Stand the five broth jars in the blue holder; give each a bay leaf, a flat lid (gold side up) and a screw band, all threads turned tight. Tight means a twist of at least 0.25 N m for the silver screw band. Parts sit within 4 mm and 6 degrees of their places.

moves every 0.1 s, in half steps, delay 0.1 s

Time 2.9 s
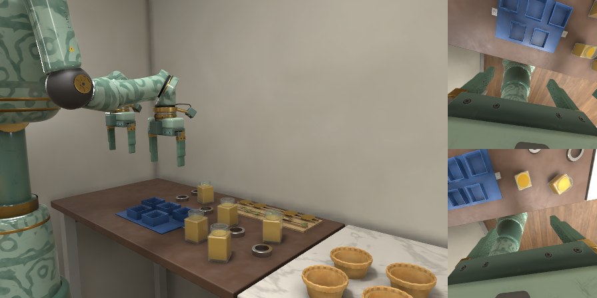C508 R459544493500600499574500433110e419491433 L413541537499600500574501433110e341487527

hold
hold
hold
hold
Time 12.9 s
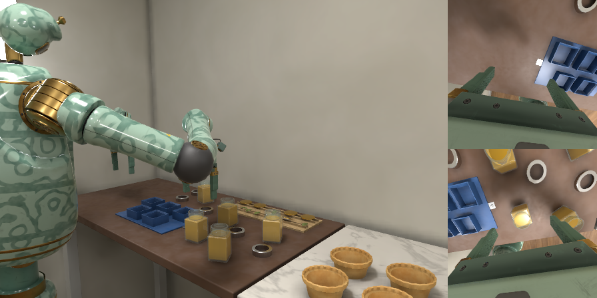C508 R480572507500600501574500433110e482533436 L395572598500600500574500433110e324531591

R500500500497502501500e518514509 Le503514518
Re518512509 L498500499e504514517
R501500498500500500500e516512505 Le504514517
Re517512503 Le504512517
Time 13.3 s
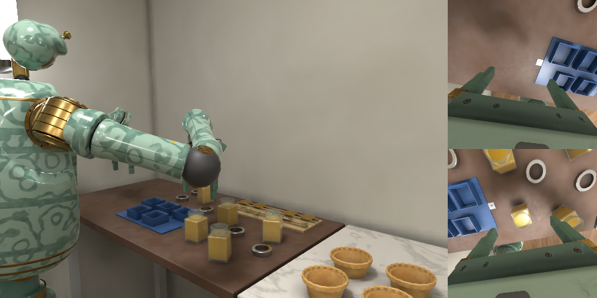C508 R480572507500600500573500432110e486536438 L394572598500600500575500433110e324534595

R498500499e517512506 Le504512517
Re516512508 Le504512517
Re515512507 Le505512515
Re513510506 L500500500e506510513
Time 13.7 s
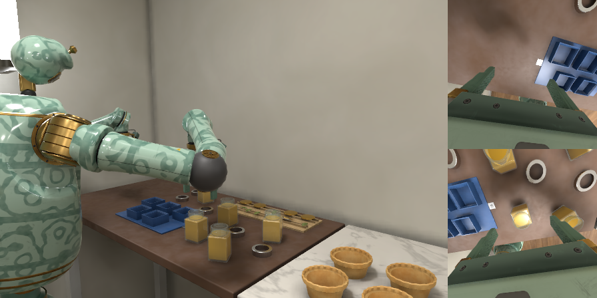C508 R480572507500600500574500433110e489538438 L395572598500600500575500433110e325537599

Re511508505 Le504508512
Re510506504 Le504506509
Re508506505 Le504506509
Re508506505 L498500499e502506508
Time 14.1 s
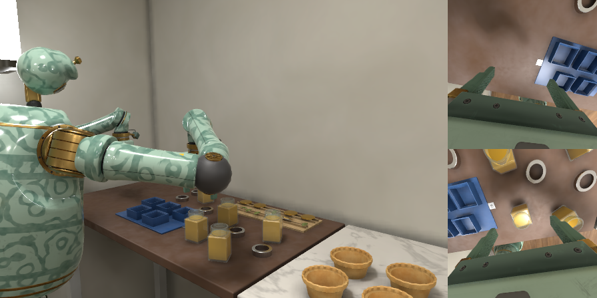C508 R480572507500600500574500433110e492540439 L395572598500600500574500433110e326539601

R500502500e507508504 L498502499e503506507
Re507506504 Le503506507
hold
Re505504503 Le504504505
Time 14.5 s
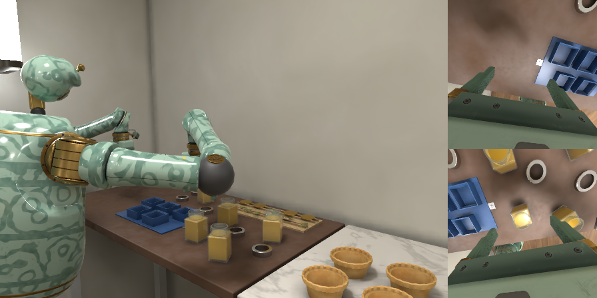C508 R480572507500600500574500433110e494541440 L395572598500600500575500433110e326540603

hold
Re503504502 L498504499e502504504
Le501502503
R499502497
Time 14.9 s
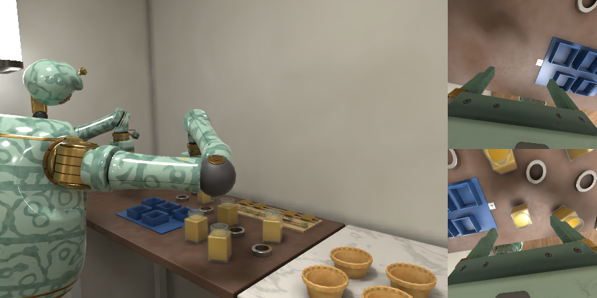C508 R480572507500600500574500433110e494542441 L395572598500600500575500433110e326540604

hold
hold
hold
L500500500
hold
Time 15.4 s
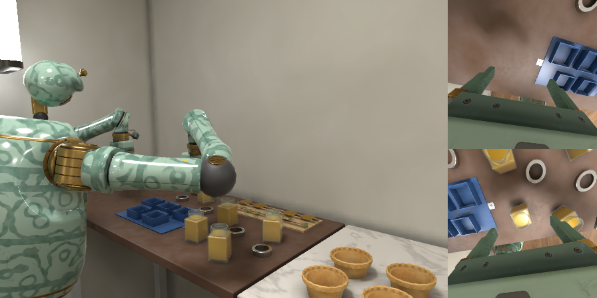C508 R480572507500600500574500433110e495542440 L394572598500600500575499433110e326541604

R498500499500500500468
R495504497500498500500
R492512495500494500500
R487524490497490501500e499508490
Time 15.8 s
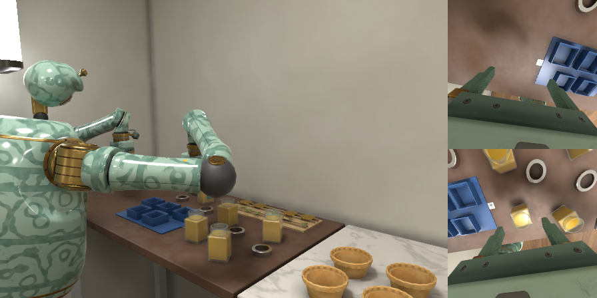C508 R480573507500600500574500433078e495543440 L395572598500600500575499433110e326541604

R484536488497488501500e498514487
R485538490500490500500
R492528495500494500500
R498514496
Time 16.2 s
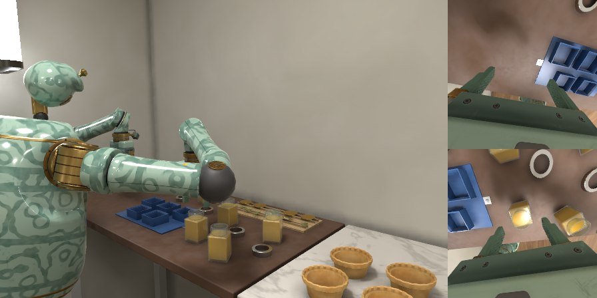C508 R477579505500600499579500439078e494546438 L395572598500600500575499433110e326541604

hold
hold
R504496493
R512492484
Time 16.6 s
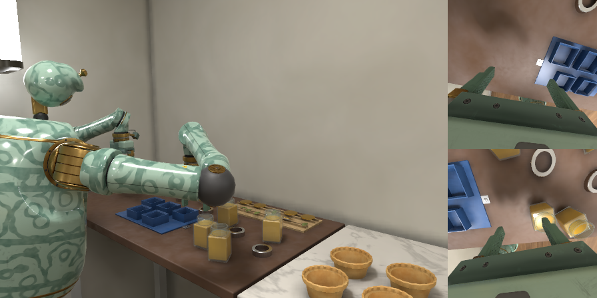C508 R477581504500600499580500440078e494547438 L395572598500600500575499433110e326541604

R523490470503502499500
R529490461
R523500467
R514508481
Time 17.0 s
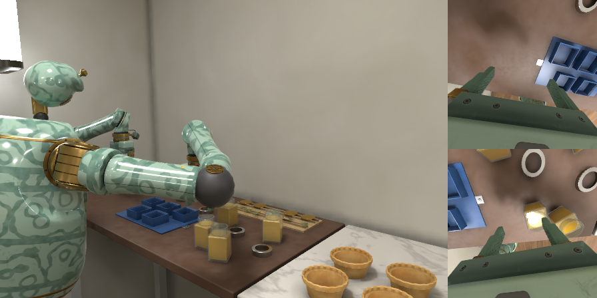C508 R481580499500600500579500439078e493546431 L395572598500600500575499433110e326541604

R505510492500502500500
hold
R498500499500500500500
hold
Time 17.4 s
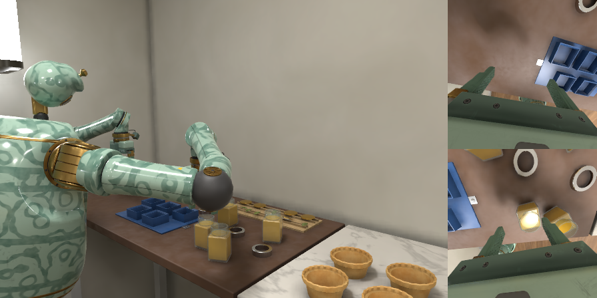C508 R483581496500600500579500438078e492546427 L395572598500600500575499433110e326541604

R501498498
R504498493
R508498486500498500500
R511500483
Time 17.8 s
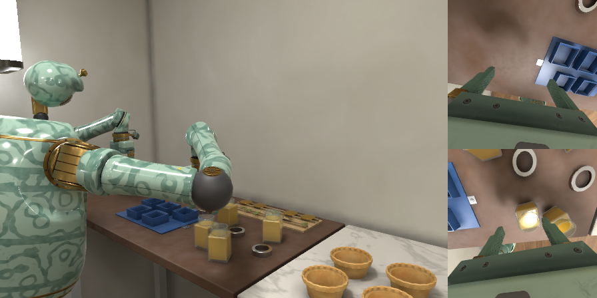C508 R484581495500600500579500438078e492546427 L395572598500600500575499433110e326541604

R510500485500498500500
R506498490
hold
hold
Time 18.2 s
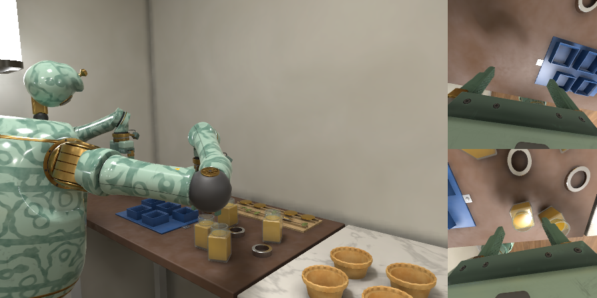C508 R486581493500600500580500440078e491546424 L395572598500600500575499433110e326541604

hold
R498514499
R498528499
R498550499
R501562498e491538492
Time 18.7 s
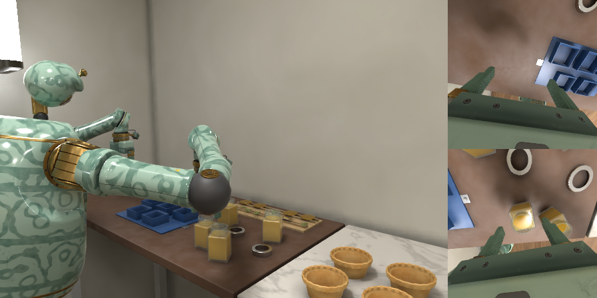C508 R486584493500600500580500440078e491547423 L395572598500600500575499433110e326541604

R499554497
R498538499
hold
R500504500
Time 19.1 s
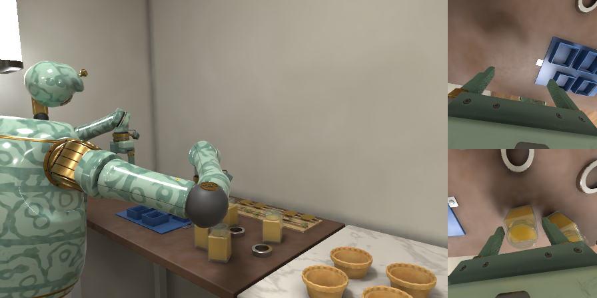C508 R486595493500600500580500440078e490553422 L395572598500600500575499433110e326541604

hold
R498500499501500498460
R498498499501500498460
R500498500500500500460
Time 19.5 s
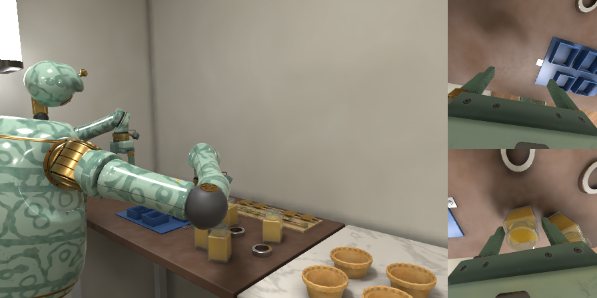C508 R485596493501600500580500440061e489554422 L395572598500600500575499433110e326541604

R500498500500500500490
R500498500500500500490
R498498499500500500490
hold
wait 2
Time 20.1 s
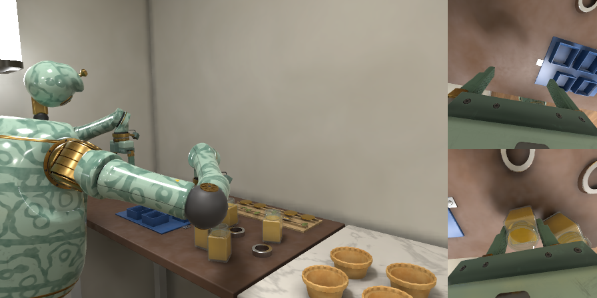C508 R485596493500600500580500440056e489553421 L395572598500600500575499433110e326541604

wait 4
R498496499
hold
hold
hold
R497482501500498500500
R491464506500494500500
R472448525500484500500
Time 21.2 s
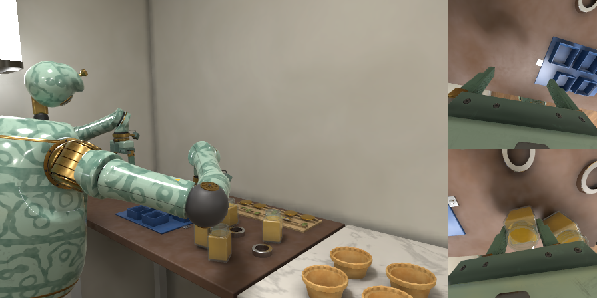C508 R485593493500600500580500440056e490553422 L395572598500600500575500433110e326541604

R453438546500472500500
R438450562498460499500
R428470571500454500500
R423484575500452500500
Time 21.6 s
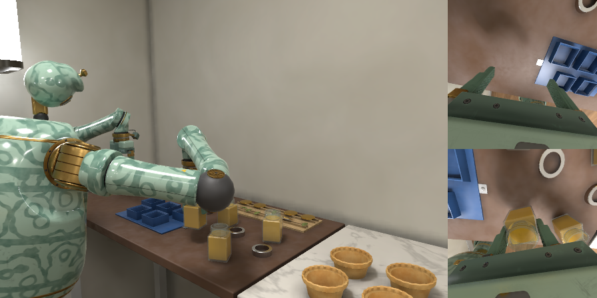C508 R475583504501600500592499461056e493549435 L395572598500600500575500433110e326541604

R422490576500452500500
R421494578502452501500e488488606
R422496576502452501500
R420494575502450501500
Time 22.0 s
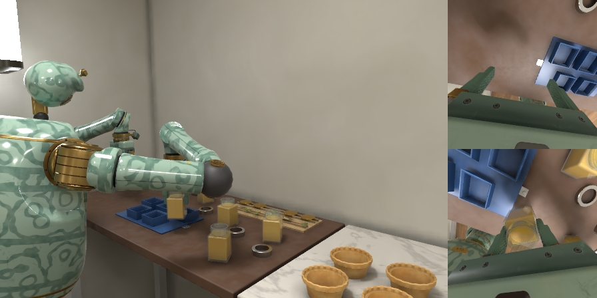C508 R459582520501600500600499495056e493548458 L395572598500600500575500433110e326541604

R419494577502450501500
R422494576502452501500
R422494576502452501500
R421496578502452501500
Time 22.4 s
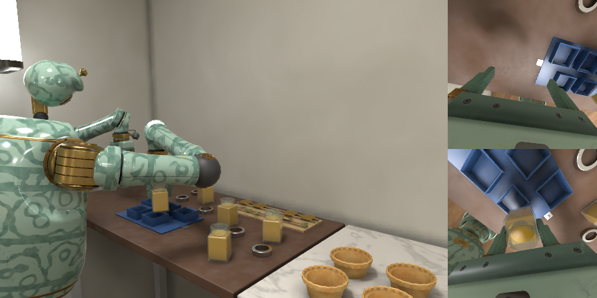C508 R442581537500600500595500531056e485547480 L395572598500600500575500433110e326541604

R422498576502452501500e437494586
R423500575502452501500
R431504570502456501500
R448510553502468501500
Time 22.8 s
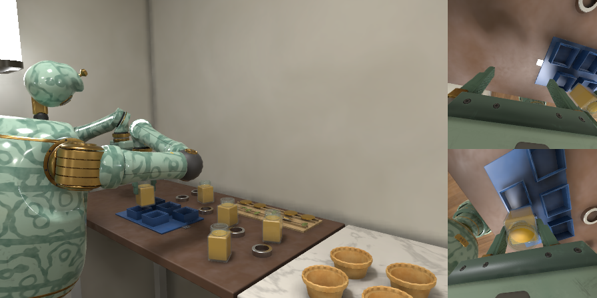C508 R426581553500600499578500563056e472546499 L395572598500600500575500433110e326541604

R469516530503480499500
R485512512
R496504502502498501500
hold
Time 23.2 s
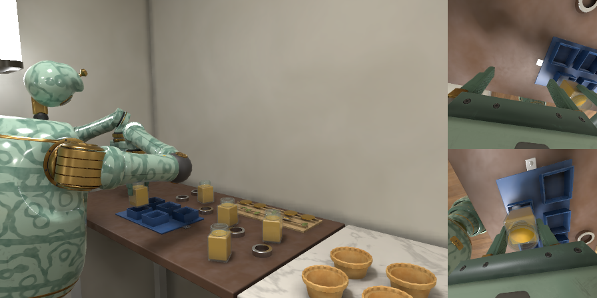C508 R420584559501600500569499572056e463550506 L395572598500600500575500433110e326541604

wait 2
R500496500
R501502498
R501510498499500502500
R501524498e496530495
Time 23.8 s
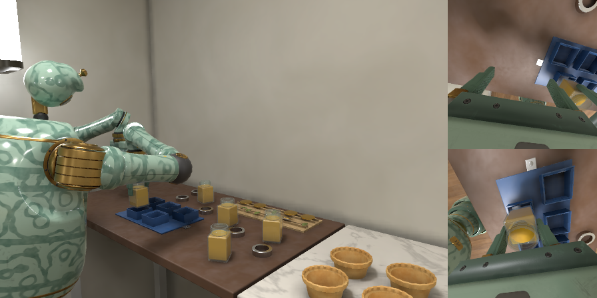C508 R420585559500600500569500572056e463550506 L395572598500600500575499433110e326541604

R501534498
R499538497
R499530497
R498520499500498500516
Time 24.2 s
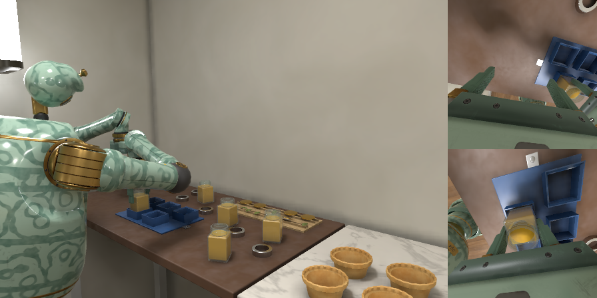C508 R420592559499600500569500572056e462557504 L395572598500600500575499433110e326541604

R500508500
R498500499500500500500
hold
hold
hold
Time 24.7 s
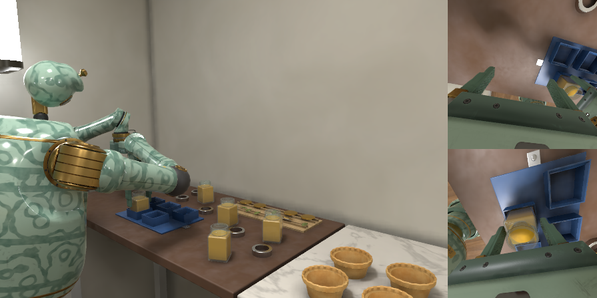C508 R420594559500600500569500572072e462560504 L395572598500600500575499433110e326541604

R500484500
R501464498
R509436496e514450504
R523420493e527426498
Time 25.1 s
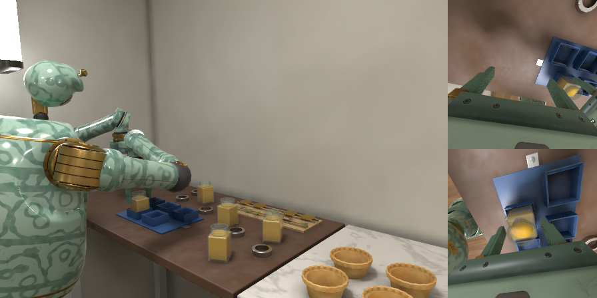C508 R420589559500600500569500572072e463556504 L395572598500600500575499433110e326541604

R554432484500498500500e544430478
R583458476500498500506
R600480472500498500500
R602494472498496499500e555488442
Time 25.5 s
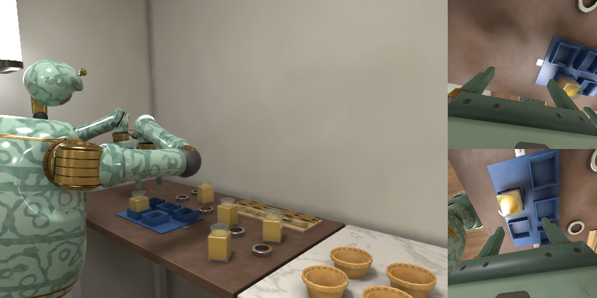C508 R434577555499600501568500573078e471544500 L395572598500600500575499433110e326541604

R602500472498496499500
R602500472
R603500470500498500500
R604500473500496500500
